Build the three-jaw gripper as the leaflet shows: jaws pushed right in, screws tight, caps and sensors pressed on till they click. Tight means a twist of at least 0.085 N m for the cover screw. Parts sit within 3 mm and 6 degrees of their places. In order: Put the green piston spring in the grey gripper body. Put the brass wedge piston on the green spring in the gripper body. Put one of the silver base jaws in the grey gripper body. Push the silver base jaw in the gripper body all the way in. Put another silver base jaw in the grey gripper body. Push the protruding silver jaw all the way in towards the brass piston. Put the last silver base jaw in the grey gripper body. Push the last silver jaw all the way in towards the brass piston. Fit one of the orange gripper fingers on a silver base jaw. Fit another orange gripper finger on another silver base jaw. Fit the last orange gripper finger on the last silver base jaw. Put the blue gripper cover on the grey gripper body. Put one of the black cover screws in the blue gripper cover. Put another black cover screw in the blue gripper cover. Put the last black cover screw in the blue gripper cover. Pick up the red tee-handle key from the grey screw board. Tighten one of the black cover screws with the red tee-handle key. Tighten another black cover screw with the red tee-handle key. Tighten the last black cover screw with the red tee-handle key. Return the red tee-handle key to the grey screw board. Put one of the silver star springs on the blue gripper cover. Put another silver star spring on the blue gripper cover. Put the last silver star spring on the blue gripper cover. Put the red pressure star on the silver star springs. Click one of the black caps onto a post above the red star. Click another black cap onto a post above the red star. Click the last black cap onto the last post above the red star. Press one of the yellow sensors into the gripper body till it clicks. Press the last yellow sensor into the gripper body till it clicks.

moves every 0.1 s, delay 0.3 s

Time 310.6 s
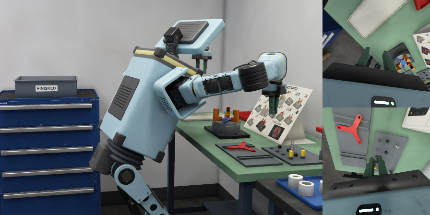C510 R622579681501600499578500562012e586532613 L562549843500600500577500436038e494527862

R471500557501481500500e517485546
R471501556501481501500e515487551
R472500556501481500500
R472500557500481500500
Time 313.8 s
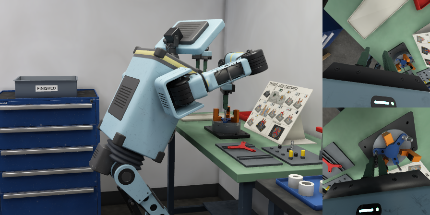C510 R583587755500600500504500600012e601523680 L562549843500600500577500436038e494527862

R500519500
R500519500
R499517500
R500514500
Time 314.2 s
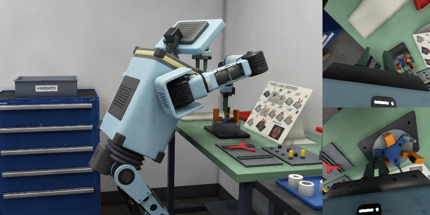C510 R583592755500600500504500600012e602525681 L562549843500600500577500436038e494527862

R500507500
hold
hold
hold
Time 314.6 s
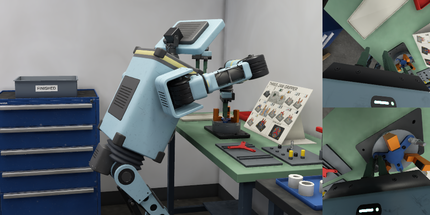C510 R583598755500600500504500600012e603528681 L562549843500600500577500436038e494527862

R500500500500501500510
R500500500500501500508
hold
hold
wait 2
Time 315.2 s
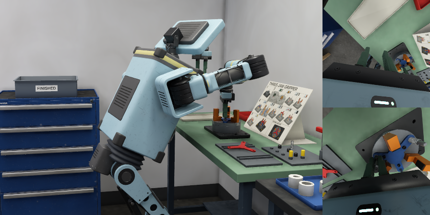C510 R583598755500600500505500600012e603528681 L562549843500600500577500436038e494527862

hold
hold
R500494500
R500482500
R503472497500501500500
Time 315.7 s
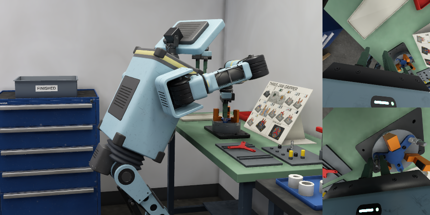C510 R583598755500600500505500600020e603528681 L562549843500600500577500436038e494527862

R507467492499503500500
R517472482500507501508
R530483470500512501500e501492464
R539493461500516500500
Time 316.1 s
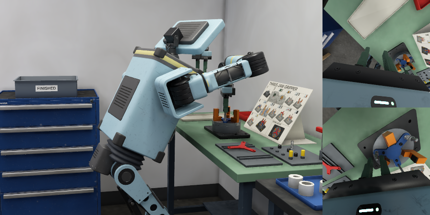C510 R584589754500600500506500600020e602525680 L562549843500600500577500436038e494527862

R543497457500518500500
R543500456500518500500
R544500456500518499500
R543500456499518500500
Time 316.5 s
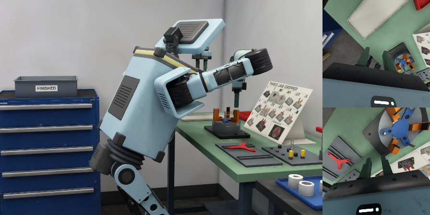C510 R597583741499600500525500597028e602522666 L562549843500600500577500436038e494527862

R543500456499519500500e494506467
R544500456500519500500e493504471
R544500457500518499500
R543500457500518499500
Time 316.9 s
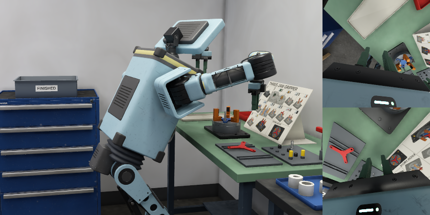C510 R616583721499600500550501586028e601525648 L562549843500600500577500436038e494527862

R543501456500518500500
R543500456500518500500
R543500456499518500500
R542501458499518499500e499503496
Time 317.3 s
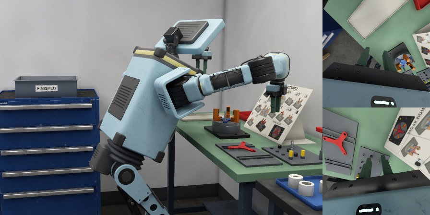C510 R635583703500600500572500569028e598528636 L562549843500600500577500436038e494527862

R541505459500517499500e501504499
R534515466500514499500e503508501
R524530477500510500500
R514540488499506499500
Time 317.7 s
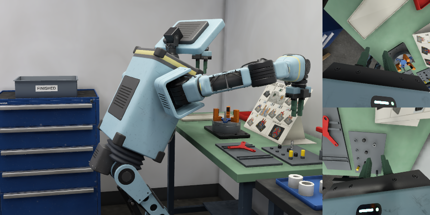C510 R656583682500600500590500545028e597531631 L562549843500600500577500436038e494527862

R506543495
R501536500
R499524501
R499513501
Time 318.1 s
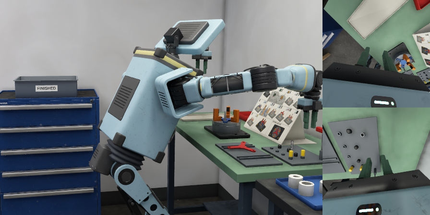C510 R663599675500600500594500535028e599538631 L562549843500600500577500436038e494527862

R500506500
hold
hold
hold
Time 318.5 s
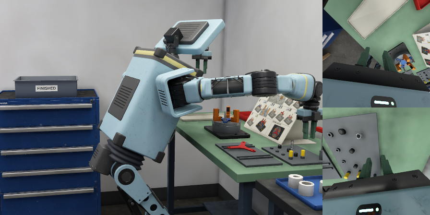C510 R663606675500600500594500535028e599541631 L562549843500600500577500436038e494527862

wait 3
R500490500
R500478500
R500463500
R499453500
R499453500e497479504
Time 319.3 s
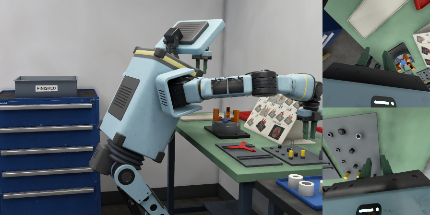C510 R663605675500600500594500535028e599541631 L562549843500600500577500436038e494527862

R500459500e498481506
R500469500500500501500e499487506
R500480500
R500493500
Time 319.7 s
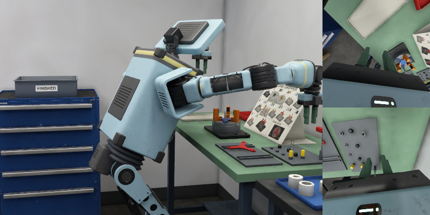C510 R663584675501600500594499535028e598532632 L562549843500600500577500436038e494527862

R500503500
R500506500
hold
hold
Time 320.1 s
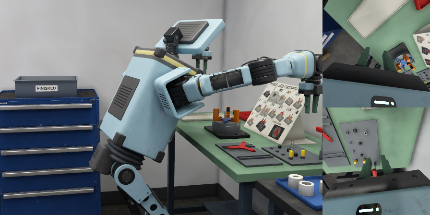C510 R663577675500600500594500535028e598530634 L562549843500600500577500436038e494527862

hold
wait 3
R501511501
R503523503
R505537504
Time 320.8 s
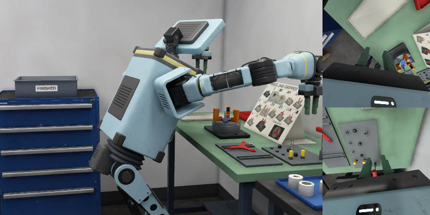C510 R663579675500600500594500535028e598530633 L562549843500600500577500436038e494527862

R506544506
R505544505
R504538504
R502527503
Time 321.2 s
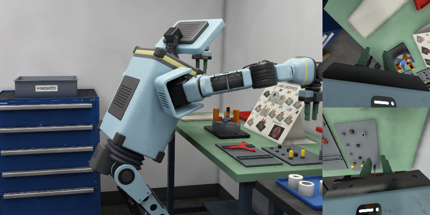C510 R664591676500600500594501535028e600536634 L562549843500600500577500436038e494527862

R501516501
R500507500
R500504500
hold
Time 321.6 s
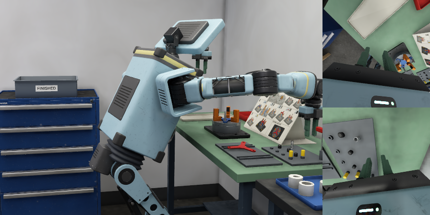C510 R665604678499600500594501535028e601541636 L562549843500600500577500436038e494527862

hold
hold
hold
hold
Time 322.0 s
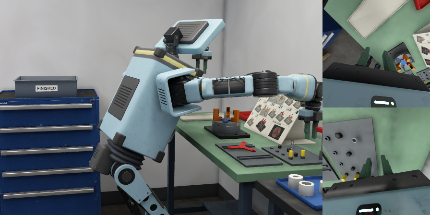C510 R666607678500600500594500535028e601542636 L562549843500600500577500436038e494527862

R499495501
R496490502500498500500
R487490507500494500500e496491493
R479495512500491500500e495492490
R473498515500488500500e494495490
R470500517500486500500e494496489
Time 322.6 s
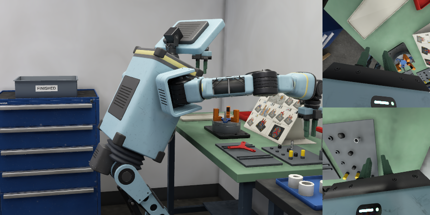C510 R663604679500600500592500539028e601540634 L562549843500600500577500436038e494527862

R474503515500488500500
R482504511500492500500
R490507506500496501500
R497508502
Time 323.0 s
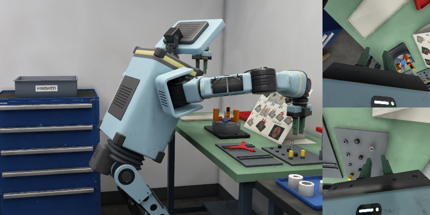C510 R652603685500600500584500554028e599539631 L562549843500600500577500436038e494527862

R499506500
R500503500
R500501500
hold
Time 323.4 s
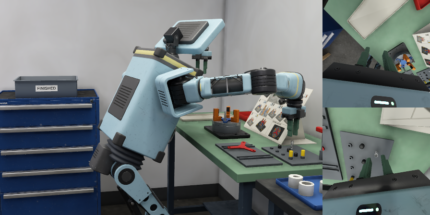C510 R649606687500600500581500558028e598539630 L562549843500600500577500436038e494527862

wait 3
R500510500
R500520500
R500522499
R501517499
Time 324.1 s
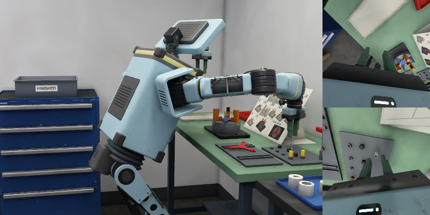C510 R649607687500600500582500558028e598539630 L562549843500600500577500436038e494527862

R501509500
hold
hold
R499500500500500500479
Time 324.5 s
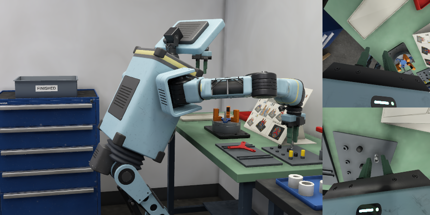C510 R649615687500600500582500558028e599543630 L562549843500600500577500436038e494527862

hold
R500500500
hold
hold
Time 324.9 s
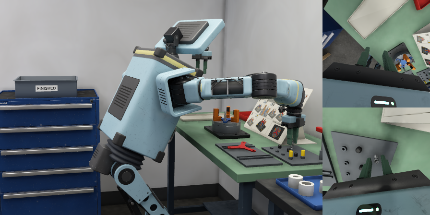C510 R649615687500600500582500558020e599543630 L562549843500600500577500436038e494527862

hold
R500489500
R500475500
R500458500
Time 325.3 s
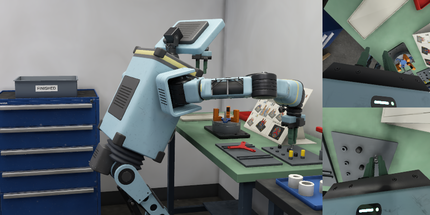C510 R649615687500600500582500558012e599543630 L562549843500600500577500436038e494527862

R499447500e494477498
R498442502500499500500
R496444507500498500500
R490457519500496500500
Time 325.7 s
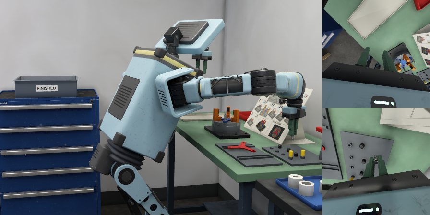C510 R649599687500600500582500558012e598537629 L562549843500600500577500436038e494527862

R483472533500493500500
R476487545499490500500
R472496552500489500500e508488530
R471500554500488501500
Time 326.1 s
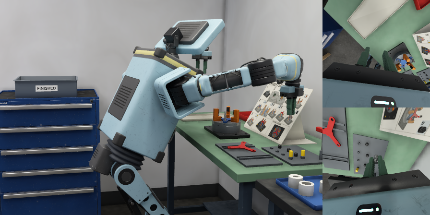C510 R646581693500600500579500562012e597530631 L562549843500600500577500436038e494527862

R470500554500488501500
R470501554500488500500
R471500555501488500500
R471500555501489500500
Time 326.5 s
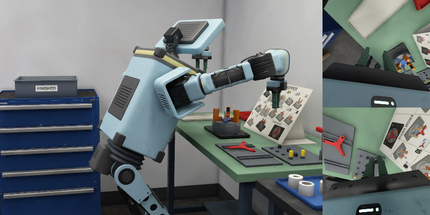C510 R632579718500600499566501576012e601525648 L562549843500600500577500436038e494527862

R471501554500489500500
R470500554500488500500e497495547
R471500554500488500500e494496549
R472499552500489500500e492499548
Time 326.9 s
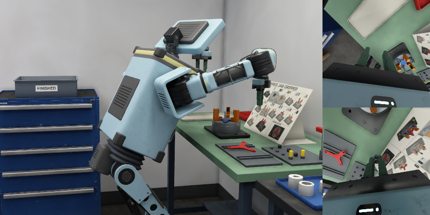C510 R621579739500600500553500585012e602524661 L562549843500600500577500436038e494527862

R474500548501490500500e491502544
R479502538501491500500e491503536
R485503528500493500500e492504527
R491504516e495502515
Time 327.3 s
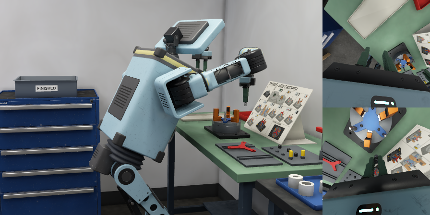C510 R608579762500600499538501593012e600523683 L562549843500600500577500436038e494527862

R496506507
R500505501
R500503500
hold
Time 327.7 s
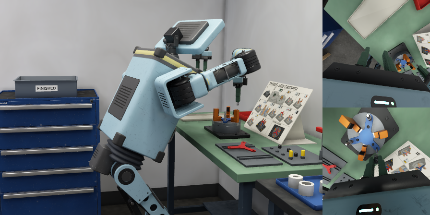C510 R602581772500600499530501595012e597524696 L562549843500600500577500436038e494527862

hold
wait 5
R500505501500499500500
R500509502500498500500
R499510502
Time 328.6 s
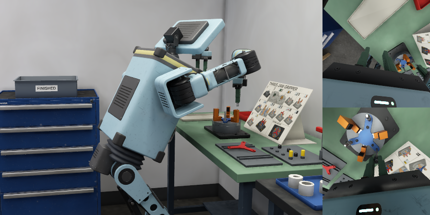C510 R602582772500600499530501595012e597524696 L562549843500600500577500436038e494527862

R500509501
R500508500
R500506500
R500503500
